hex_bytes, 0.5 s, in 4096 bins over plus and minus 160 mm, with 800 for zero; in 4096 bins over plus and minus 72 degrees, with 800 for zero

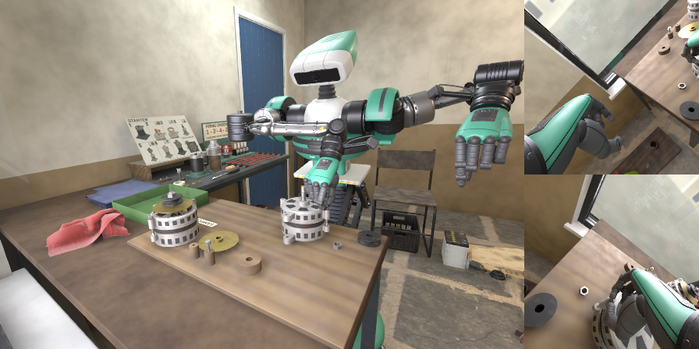R 161 269 629, 2 100 2, -64 3 -76, 1, tips 18 35 106, 19 57 108, 7 45 63, -10 43 56, -22 41 52. L 397 150 478, 1 100 -1, 73 0 69, 19, tips 15 -23 124, 15 -71 125, 6 -44 74, -10 -40 66, -21 -39 60. Base. Camera 371, -1 25 97, 100 5 0

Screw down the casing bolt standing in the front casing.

7F27FE7F57FF8068A4FFF8047F18067FF80D8068008008008008008007FD8087F1800800800800800800CCA800800800800800800800800800800800800800800800800800800
